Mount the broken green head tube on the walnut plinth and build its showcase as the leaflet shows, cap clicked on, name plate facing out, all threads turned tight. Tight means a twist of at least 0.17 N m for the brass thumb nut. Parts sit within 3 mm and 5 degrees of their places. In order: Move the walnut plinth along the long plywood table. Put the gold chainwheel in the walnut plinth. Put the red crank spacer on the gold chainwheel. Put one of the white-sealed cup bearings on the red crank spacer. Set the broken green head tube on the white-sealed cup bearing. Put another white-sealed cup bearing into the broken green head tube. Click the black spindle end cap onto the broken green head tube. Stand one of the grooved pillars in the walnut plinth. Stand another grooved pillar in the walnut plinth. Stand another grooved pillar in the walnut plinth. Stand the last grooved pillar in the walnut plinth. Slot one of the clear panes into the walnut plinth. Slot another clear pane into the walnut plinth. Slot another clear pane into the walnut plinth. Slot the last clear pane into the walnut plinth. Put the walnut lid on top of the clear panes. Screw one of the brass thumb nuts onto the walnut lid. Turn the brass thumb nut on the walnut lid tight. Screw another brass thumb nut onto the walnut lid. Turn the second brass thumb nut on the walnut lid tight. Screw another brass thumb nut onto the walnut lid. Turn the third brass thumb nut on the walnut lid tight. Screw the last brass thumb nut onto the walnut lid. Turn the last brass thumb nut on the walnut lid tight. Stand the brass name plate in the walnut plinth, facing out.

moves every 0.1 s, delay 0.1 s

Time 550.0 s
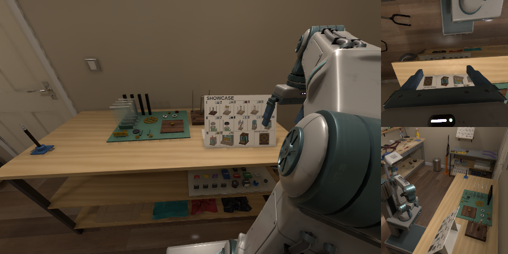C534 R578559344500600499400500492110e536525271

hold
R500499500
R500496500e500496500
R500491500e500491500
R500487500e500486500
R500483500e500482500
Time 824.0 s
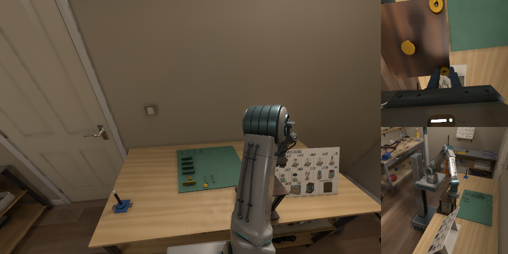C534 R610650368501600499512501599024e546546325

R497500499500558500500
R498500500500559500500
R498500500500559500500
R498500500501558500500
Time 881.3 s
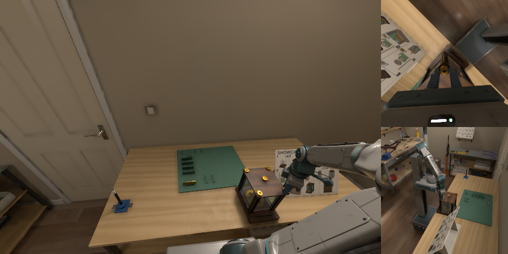C534 R613649336500600500438500421024e581538272

hold
hold
R500498500500524500500e497498504
R500500500500548500500
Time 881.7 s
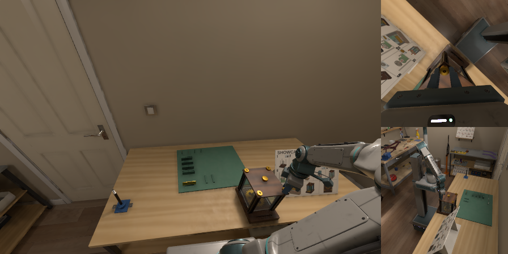C534 R613649336500600500429500429024e580538273

R500501500500559500500
R500501500500560501500
R500501500500560501500
R500501500500560500500e490497510
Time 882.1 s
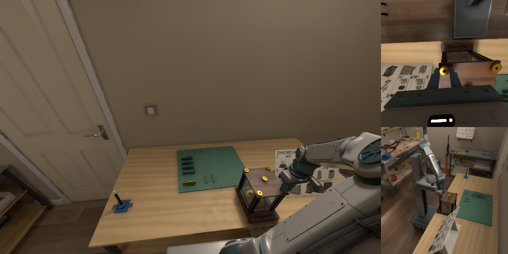C534 R613649337500600500400500508024e575536279

R500501500500560500500
R500501500500560501500
R500501499500560501500
R500501499500560501500
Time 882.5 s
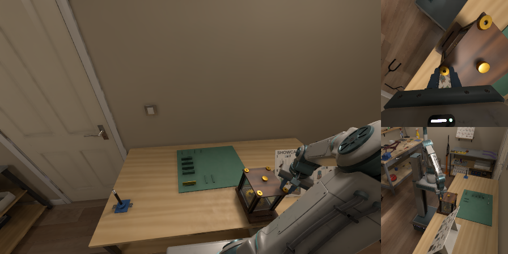C534 R613649336500600500441500581024e570534283

R500501499500560500500
R500501500500560500500e493499507
R500501500500560500500
R500501500501560500500
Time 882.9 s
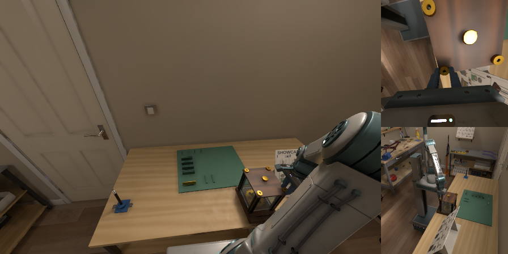C534 R614649336500600500523500597024e567534287

R499501500500559500500
R499501500500559500500
R499501500501560500500e495499506
R499501500500560500500
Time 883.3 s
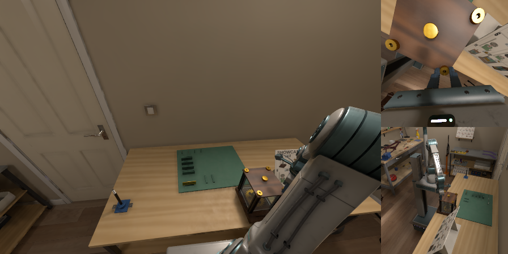C534 R613649336500600500589500546024e564533290

R499501501500560501500
R500501501500560500500
R500501501500560500500
R500501501501556500500e495501505
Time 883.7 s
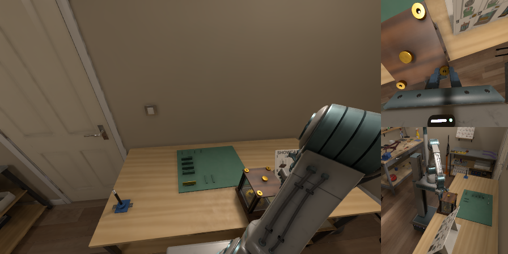C534 R613649336500600500593500462024e561533294

R500500501500536500500
R500500501500514500500
hold
hold
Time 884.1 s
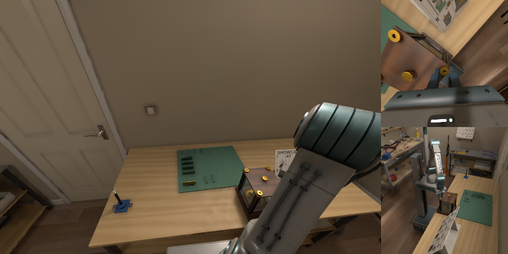C534 R613649336500600500576499435024e560533294

R500501501500500500510
R500501501501500500508
hold
hold
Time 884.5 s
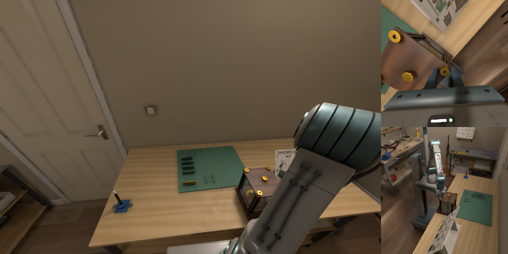C534 R613649336500600500576500435032e560533294

R500499499500496500500
R500499500500475500500
R500500500500453500500
R501500500500441500500
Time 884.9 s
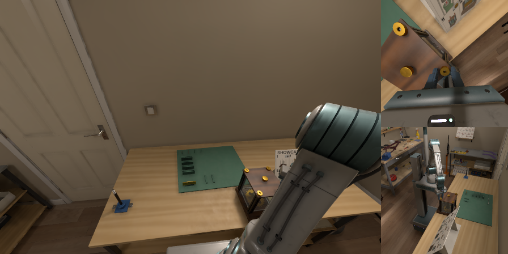C534 R613649336500600500593500463032e561533293

R500500500500438500500
R500500500500438499500e509500491
R500500500500438499500
R500500499500439500500
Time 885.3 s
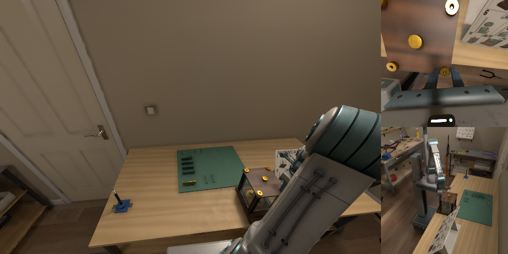C534 R613649336501600500587499549032e564533290

R500500500500439500500
R500500500500438500500
R500500500500438500500e509502490
R500500500500439500500
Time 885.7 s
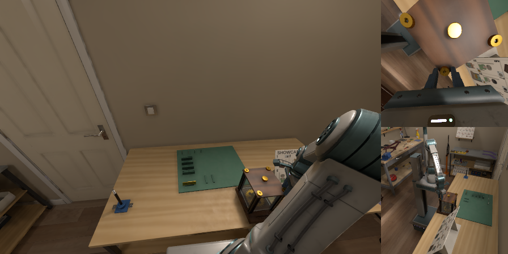C534 R613649336500600500517500599032e567534287

R500500500500439500500
R499500501500438500500
R500500500500438500500e511502489
R500500500500439499500
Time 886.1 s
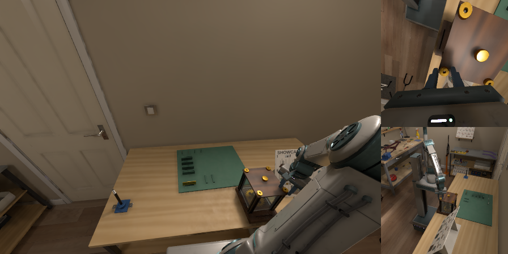C534 R613649336500600500434500575032e571535283

R500500499500439499500
R499500500500438500500e512504488
R500500500500438500500
R501500500500439500500
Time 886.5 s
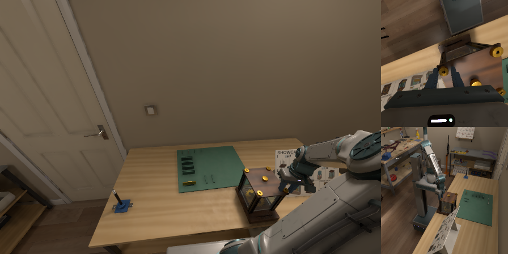C534 R613649336500600500400500496032e576536278

R500500500500439500500
R500500500500439500500e517508485
R500500500500438500500
R500500500500438500500
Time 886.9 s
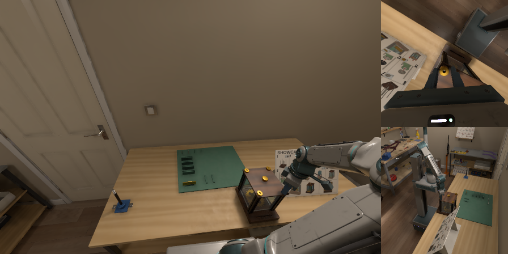C534 R613649336500600500440500420032e582539272

R500500500500439500500
R500500500500439500500e521514482
R500501500501438500500
R500501500501438500500
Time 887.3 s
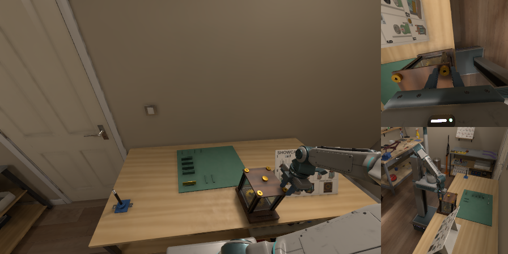C534 R613649336500600500524500403032e590544265

R500500500500439500500
R500500500500439500500
R500500500500442500500e522522484
R500500500500458500500
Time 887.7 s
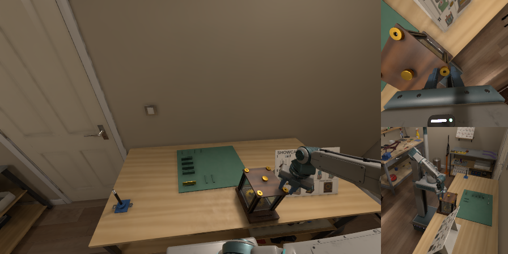C534 R613649336500600500590500456032e599552259

R500500500500477500481
R499500500500491500500
hold
hold
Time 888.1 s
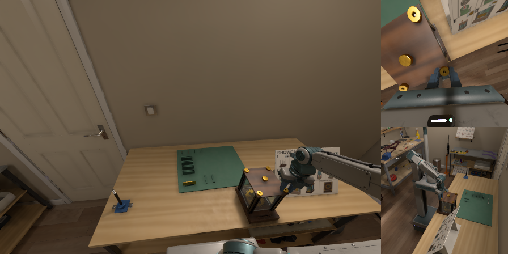C534 R613649336500600500597500476024e601555257

R499500500500504500500
R499500500500524500500
R499500500500545500500
R499500500500556500500
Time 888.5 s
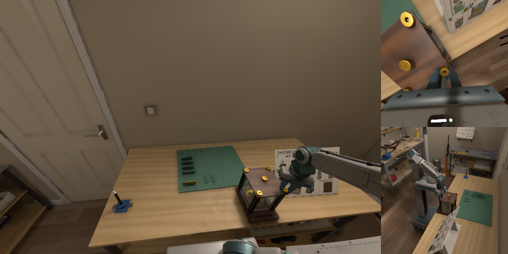C534 R613649336500600500584500446024e598551260

R499500500500559500500e480481514
R499500500500559500500
R499500500500559500500
R499500500500559500500
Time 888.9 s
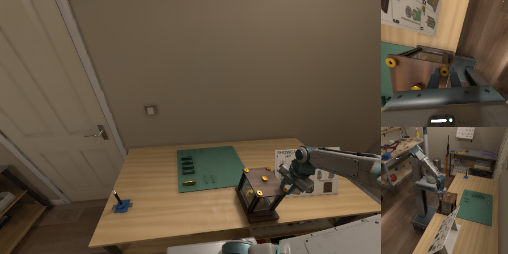C534 R613649336500600500516500401024e589544266

R499500500500559500500
R500500500500558500500
R500500500500558501500e485492514
R500500500500559500500
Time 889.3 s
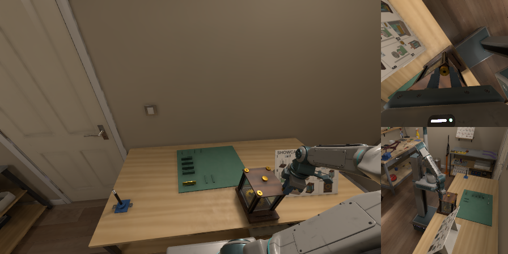C534 R613649336500600500437500422024e581539273

R500500500500559500500
R500500500500559500500e488494512
R500500500500558500500
R500500500500558501500
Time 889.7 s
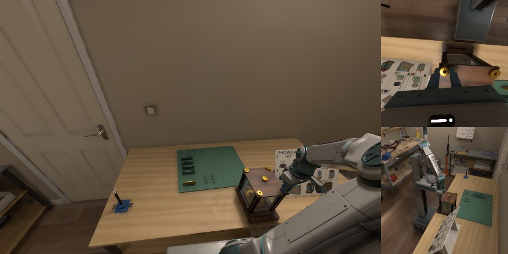C534 R613649336500600500400500496024e576536278

R500500500500558501500
R500500500500559500500
R500500500500559500500
R500500500500559501500e493499508
